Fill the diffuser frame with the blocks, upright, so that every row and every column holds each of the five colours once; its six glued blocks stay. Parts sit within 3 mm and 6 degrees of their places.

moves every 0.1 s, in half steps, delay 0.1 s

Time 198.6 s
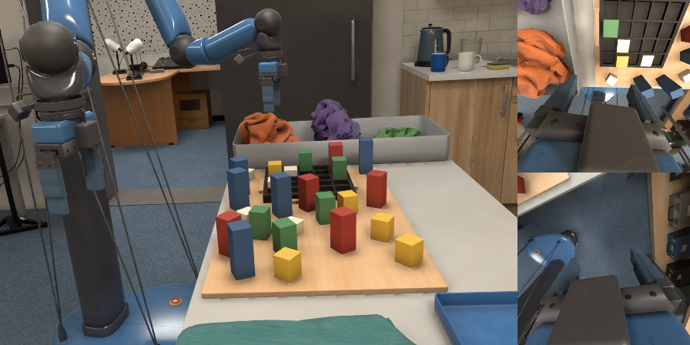C518 R423565428500600500479500402094e401517504 L506565592500600500479500402094e441524636

hold
B502499501
B506497503
B512494507
R503502498 B518491510
B523488513
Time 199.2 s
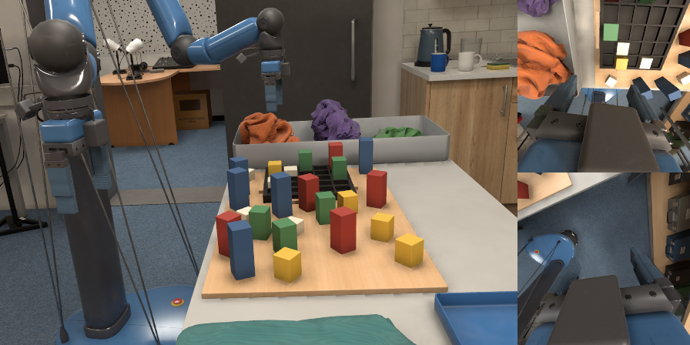C518 R428564427501600500480500402094e405517503 L509564592501600500480500402094e443524635

B527486515
B531484517
B533483518
B533483519
B533483519
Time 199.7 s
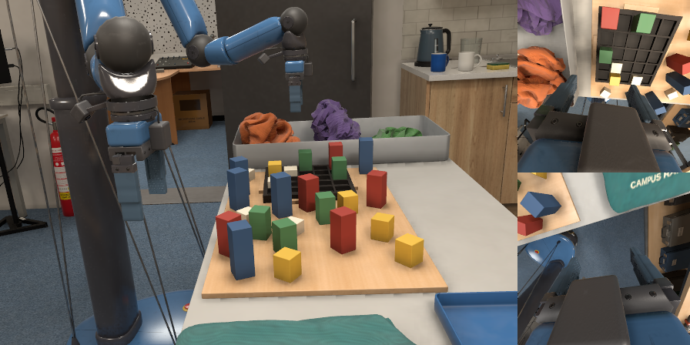C518 R455565418500600500486500401094e425517493 L525565588500600500487500401094e455524628

B533483519
B531485517
B527487515
B523488513
B518490511
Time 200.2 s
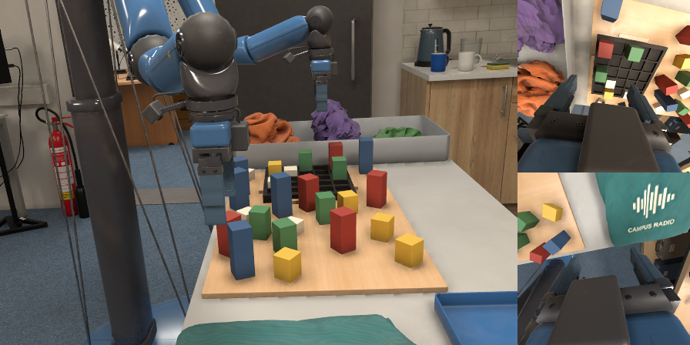C518 R483565412500600500493500400094e448517485 L541565586500600500493500400094e469524621

L495496503 B512493507
B506497504
hold
hold
hold
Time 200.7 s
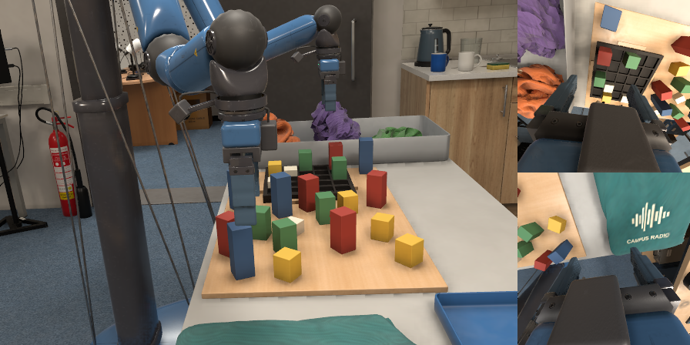C518 R490565410500600500495500400094e456517482 L545565586500600500495500400094e474524619

hold
hold
hold
hold
hold
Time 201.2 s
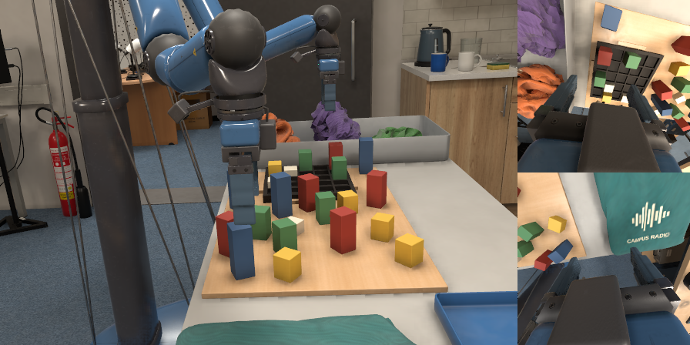C518 R490565410500600500495500400094e456517482 L545565586500600500495500400094e474524619

hold
R498502501 L498504501
R500516500e500518500 L500518500e500518500
R500532500e500534500 L500530500e500534500
R500536500e500538500 L500534500e500538500
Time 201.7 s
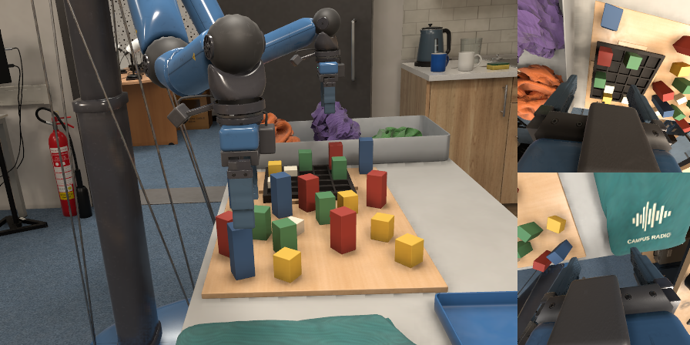C518 R490568411500600500495500400094e456519482 L545568586500600500495500400094e474525619

R502526499e500528500 L502526499e500528500
R500512500e500514500 L500512500e500514500
hold
R498498501
hold
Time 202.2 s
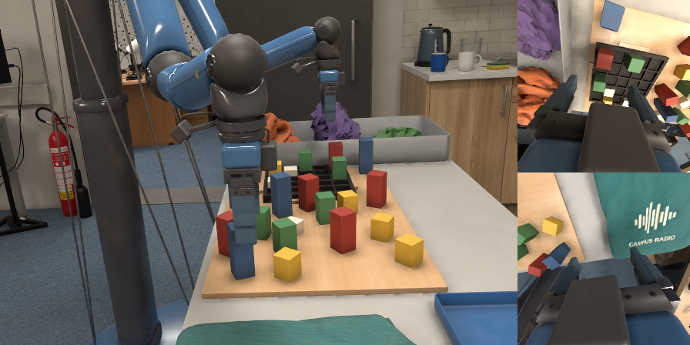C518 R490572411500600500495500400094e456525482 L545572586500600500495500400094e474532619

hold
R511506537500510500461 L495502533
R520514577500518500500 L489502567
R525516601500522500500 L486502579
R525516607500524500500 L484502580
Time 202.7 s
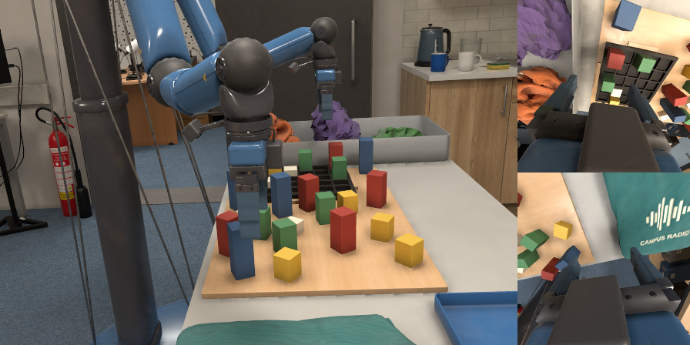C518 R493575421500600500486500401094e455529489 L543572595500600500495500400094e471533622

R527518606500524500500 L486504579
R528520604502526499500 L487504577
R528522604502526499500 L486502575
R528522604502524499500 L487502572
R526522603502524499500 L488504574
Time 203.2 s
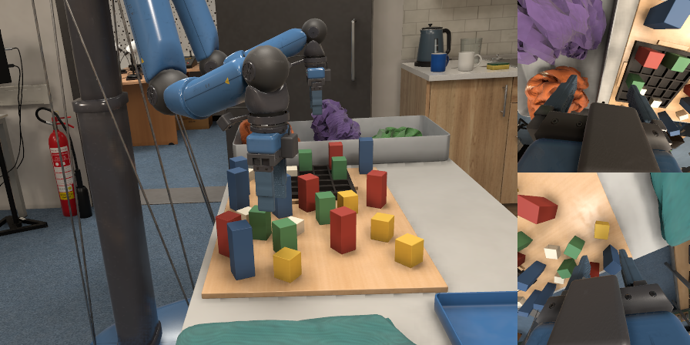C518 R501580451500600499462499407055e450536509 L539573617500600500495500400094e464536630

R526526605500524500500 L485504577
R528532604500524500500 L485502577
R527538600502524499500 L487502577
R523548593502522499500 L487502577
R523558582502520499500 L488502569
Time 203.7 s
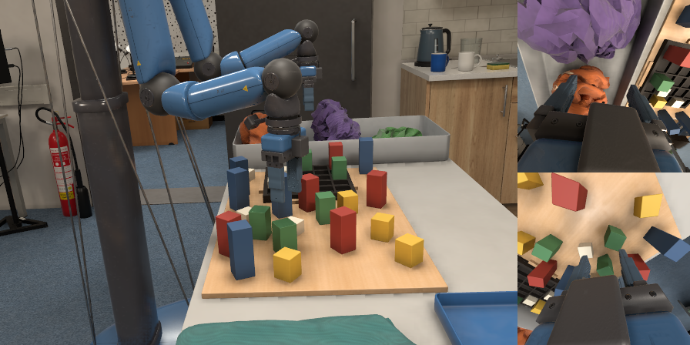C518 R508589480500600499442499419055e442539522 L536574639500600500495500400094e459537635

R517562556502514499500 L493502541
R508560532502508499500
R504544514
R501524502
R502510499
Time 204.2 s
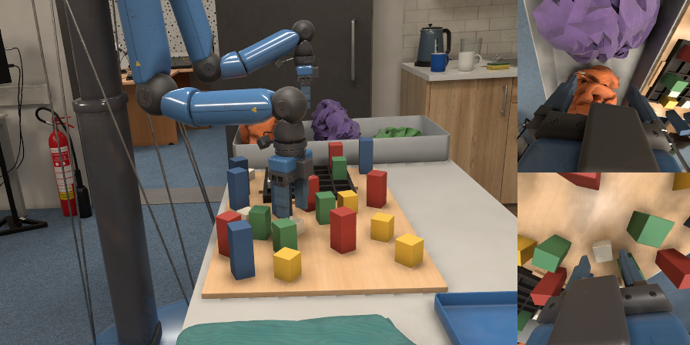C518 R511603491500600500434500425055e439539525 L535575646500600500495500400094e458538637

R500502500
hold
hold
R500510500
R500522500500498500500
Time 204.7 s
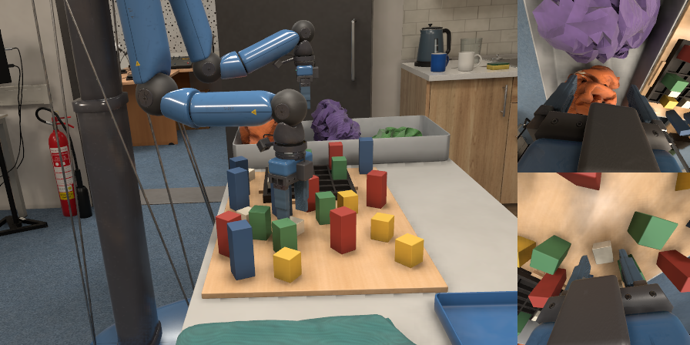C518 R511604491500600500434500425055e439539525 L534575646500600500495500400094e458538637

R500528500
R500530500
R498520501
hold
hold
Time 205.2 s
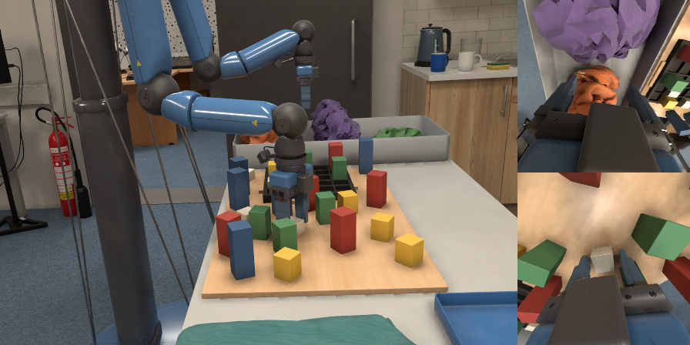C518 R511611491500600500435500424055e440539524 L535575646500600500495500400094e458538637

hold
R500500500500500500460
R500500500500500500460
R500498500500500500460
R500498500
R500500500500500500460
R500500500500500500461
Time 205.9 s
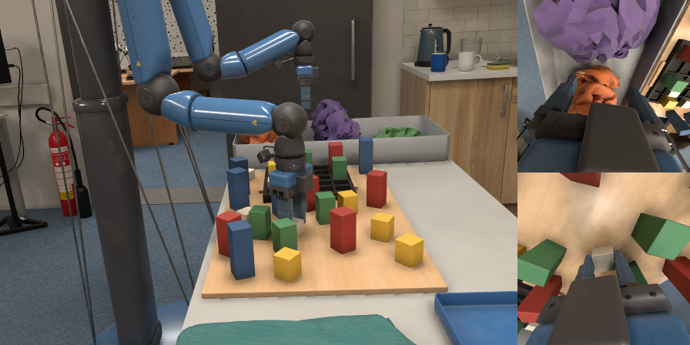C518 R511611491500600500435500424037e439539524 L535575646500600500495500400094e458538637

hold
hold
R500478500
R501440502500498500500
R503414512500496500500
R505402524500494500500
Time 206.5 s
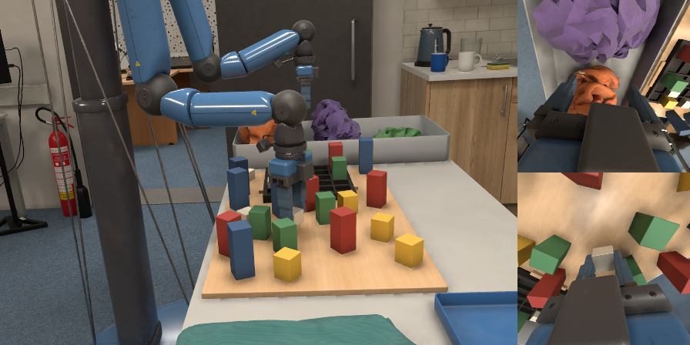C518 R511602491500600500436500423037e439539525 L535575646500600500495500400094e458538637

R507404543500490500500
R512416563501484502500
R518438582501480502500
R523460597501476502500
R525480605503474501500
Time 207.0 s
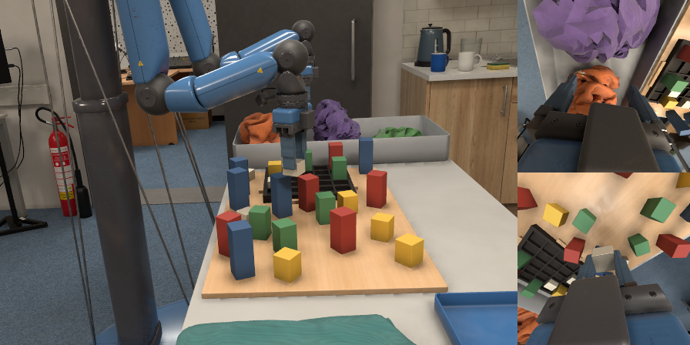C518 R515580508500600499447499415037e439539526 L534575646500600500495500400094e458538637

R524496608502472499500
R522510609502472499500
R524518608502472499500
R524524608502474499500
R523528606503474501500
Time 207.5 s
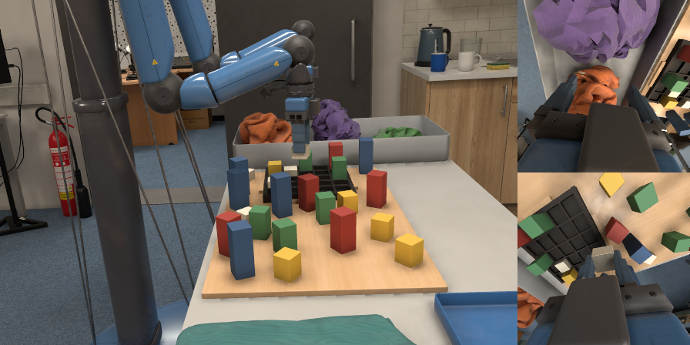C518 R521581538500600499471499404037e443539527 L534575646500600500495500400094e458538637

R524534604503474501500
R522544600502474499500
R516550583500478500500
R511554557502486499500
R507546530502492499500
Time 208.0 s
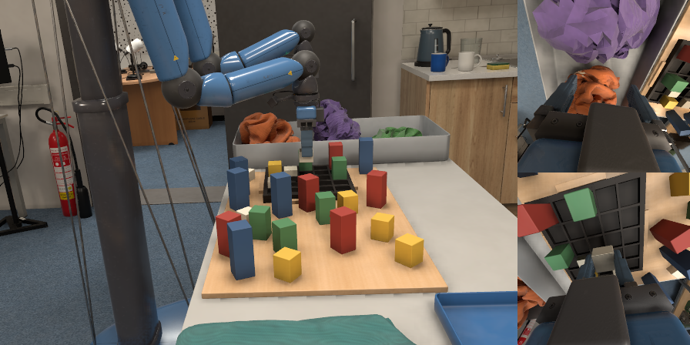C518 R527593563500600499492499400037e452538533 L535575646500600500495500400094e458538637

R502530510
R499514503
R498506501
hold
hold
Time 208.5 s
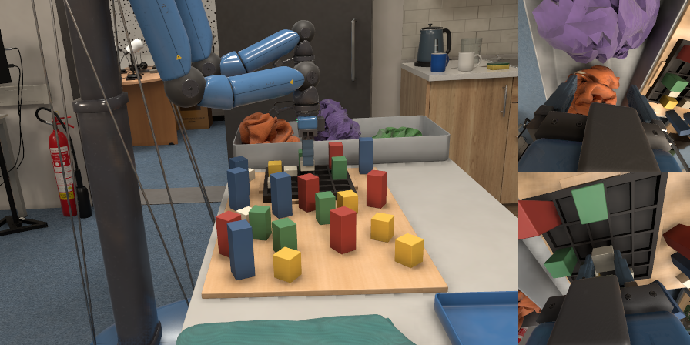C518 R527598565500600500495500400037e454537535 L534575646500600500495500400094e458538637

hold
R500524500
R500548500
R500548500
R500534500
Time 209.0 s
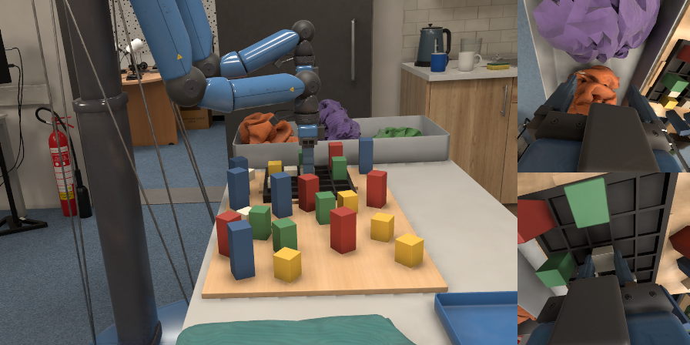C518 R527605565499600500495500400037e454537535 L534575646500600500495500400094e458538637

R500516500
R500504500
hold
hold
R500504500500500500518
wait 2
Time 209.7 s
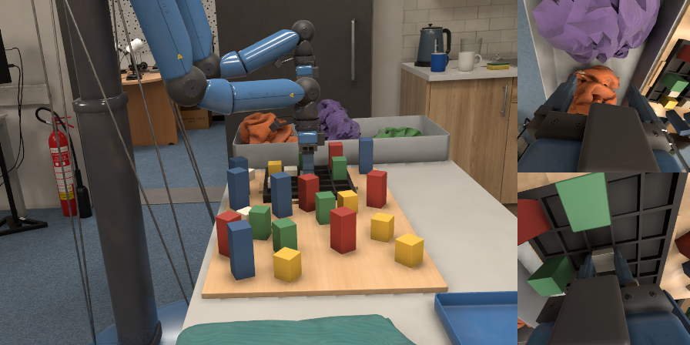C518 R527608565500600500495500400037e455537535 L534575646500600500495500400094e458538637

hold
hold
hold
R498492501
R496464502
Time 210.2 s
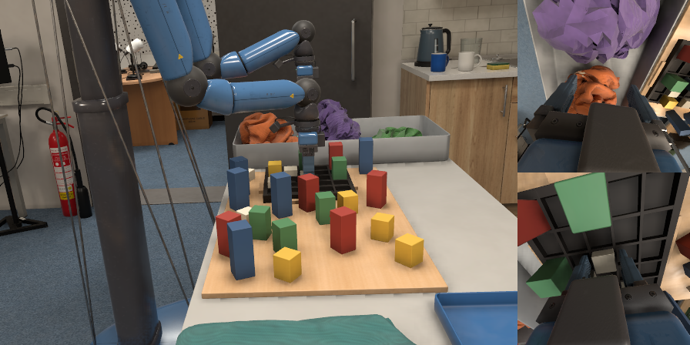C518 R527609565500600500495500400055e455537535 L535575646500600500495500400094e458538637

R489436505500504500500
R466426516500512500500
R440430528500520500500
R418458536500528500500
R405488542501534502500
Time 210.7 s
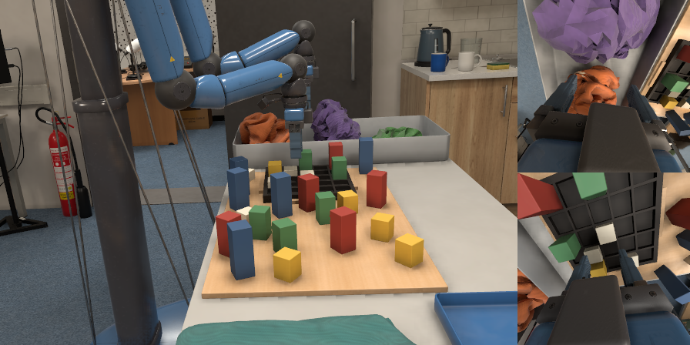C518 R518592570501600500483500401055e448538533 L535575646500600500495500400094e458538637

R399510545501536502500
R400524546500534500500
R402532545500534500500
R408538540501532502500
R436536528501522502500
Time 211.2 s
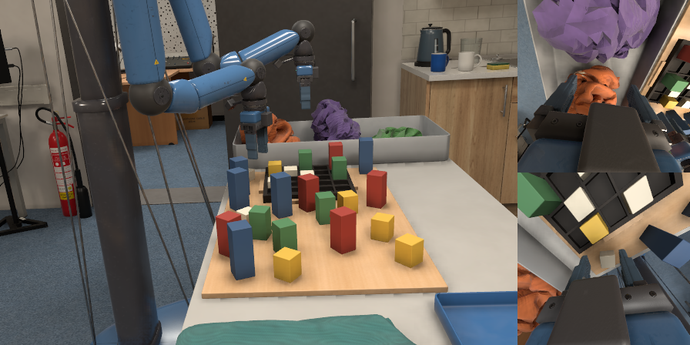C518 R491597582501600499452500412055e435539527 L534575646500600500495500400094e458538637

R466530516501512502500
R485524507501506502500
R495518503
R498510501
hold
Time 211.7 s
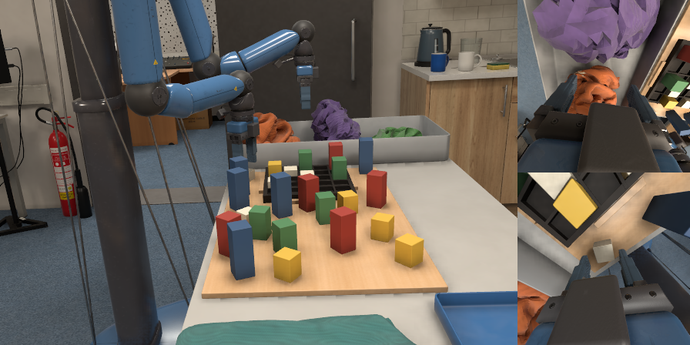C518 R484604586500600500445500416055e433539524 L535575646500600500495500400094e458538637

hold
hold
R500510500500498500500
R500522500
R500528500
R499530498
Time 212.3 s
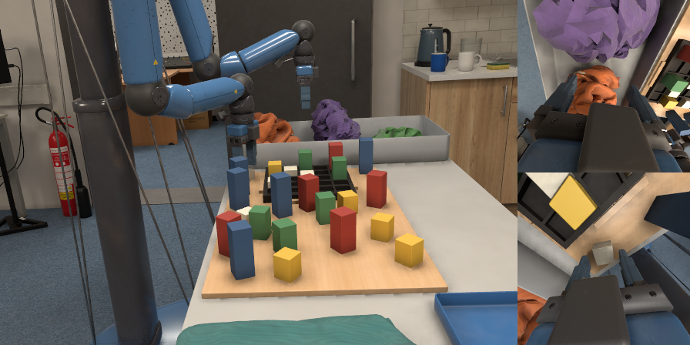C518 R484606585500600500446500416055e433539525 L534575646500600500495500400094e458538637

R500520500
hold
hold
hold
R499500498500498500460
R499500498500498500460
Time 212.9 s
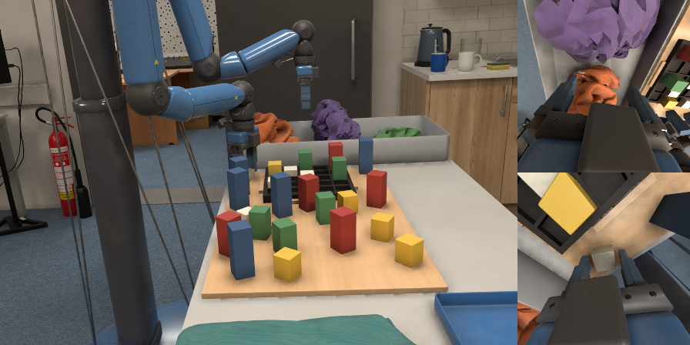C518 R484611585500600500446500416055e433539525 L534575646500600500495500400094e458538637

R500498500500500500460
hold
hold
R500500500500500500460
hold
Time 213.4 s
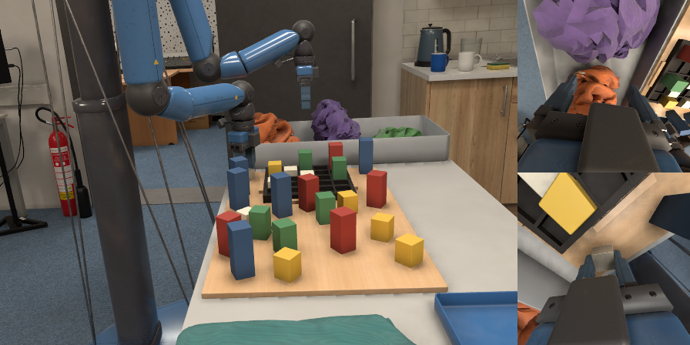C518 R484611585500600500446500416037e433539525 L534575646500600500495500400094e458538637

hold
R503478501
R509438500500498500500
R527414501500494500500
R551414501500486500500
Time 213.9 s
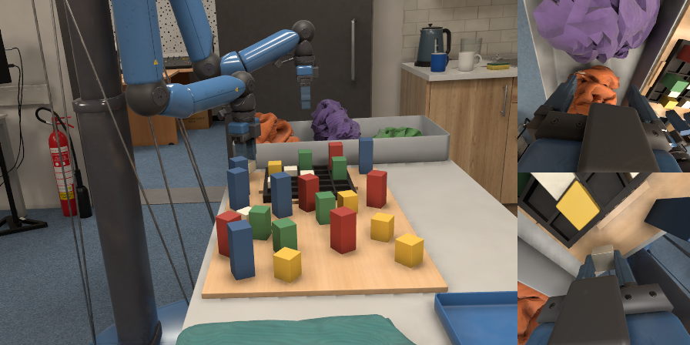C518 R486602585500600500448500415037e433539525 L535575646500600500495500400094e458538637

R576428502500478500500
R595448505498474501500 L501500502
R605466504498472501500
R609478502500472500500
R609486502499472498500
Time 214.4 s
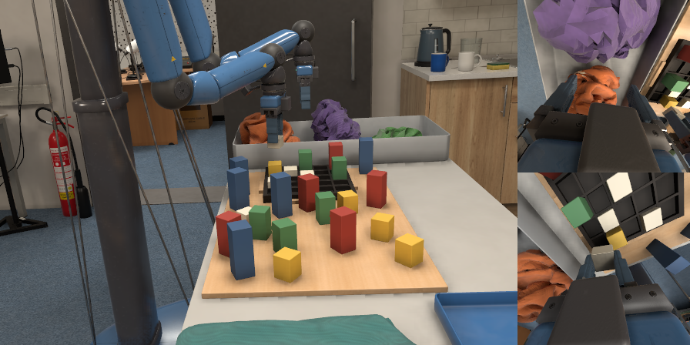C518 R510586586499600500468500405037e446538536 L535575646500600500495500400094e458538637

R609488502499470498500
R601488504501472497500
R589488503501476497500
R563496502499484498500
R527506501500492500500
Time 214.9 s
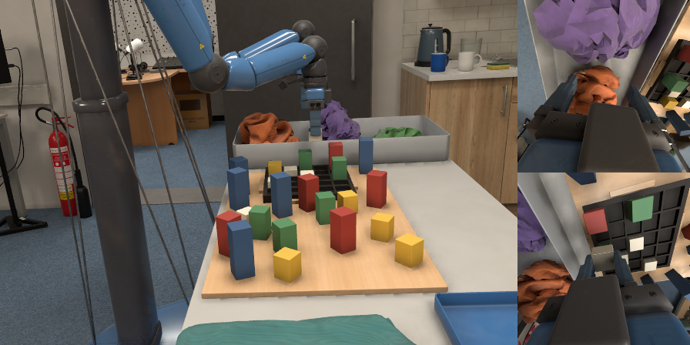C518 R537584587500600500493500400037e467531546 L535575646500600500495500400094e458538637

R504510500
hold
hold
hold
L500500500
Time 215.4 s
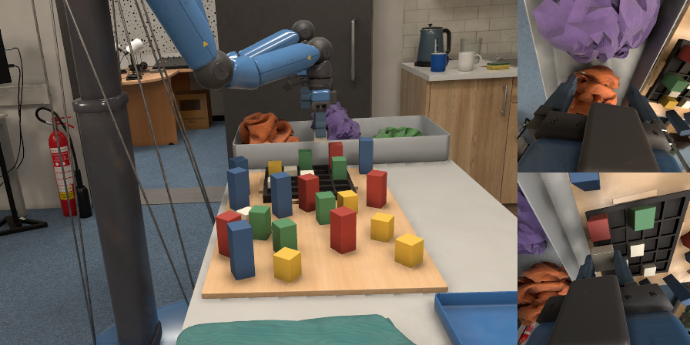C518 R539585587500600500495500400037e470530547 L534575646500600500495500400094e458538637

R500520500
R500558500
R500582500
R500586500
R500574500
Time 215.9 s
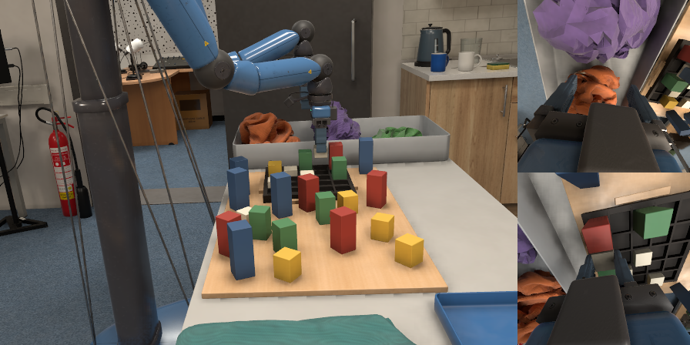C518 R539599587499600500495500400037e470530547 L534575646500600500495500400094e458538637

R498552501
R498528501
R500510500
hold
hold
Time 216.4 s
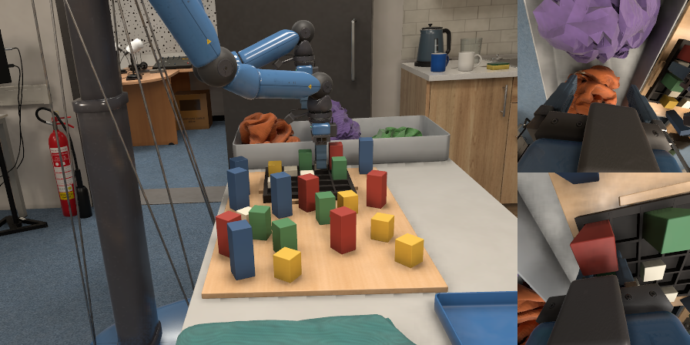C518 R539608587500600500495500400037e472528548 L534575646500600500495500400094e458538637

hold
R500502500500500500518
hold
hold
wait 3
R500480500
